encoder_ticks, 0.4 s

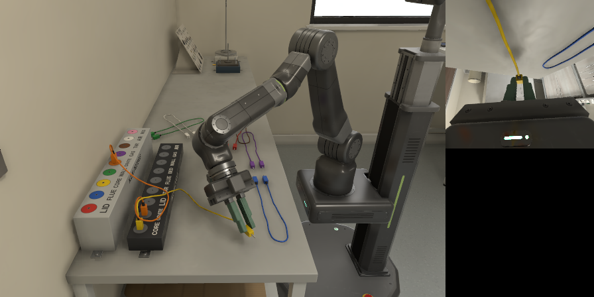R joints -40 40 65 47 75 85, 434 461 53, -38 60 -71, -84 -54 0, 13. Torso joints 253. Base. Camera 494 1053 567, -1 -89 -46, -100 1 0
1592,2501,2782,2580,2898,3014,13,253,0,0,2048

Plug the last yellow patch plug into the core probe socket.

1592,2498,2771,2566,2908,3021,0,253,0,0,2048
